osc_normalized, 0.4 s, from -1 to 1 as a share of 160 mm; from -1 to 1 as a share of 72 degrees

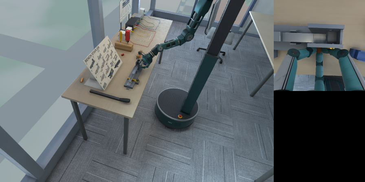R 427 286 55, 40 7 -91, -30 -93 -20, 8, tips 0 -16 152, 12 7 152, -5 3 148. Base. Camera -9 1458 1024, 25 -64 -72, -90 -43 7

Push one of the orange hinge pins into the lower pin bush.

[0.061, 0.013, 0.001, 0.000, 0.000, 0.000, 1.00, 0.000, -0.011, 0.002, 0.007, 0.000, 0.001, 0.004, 0.001, 0.000, -0.002, 0.000, 0.001]
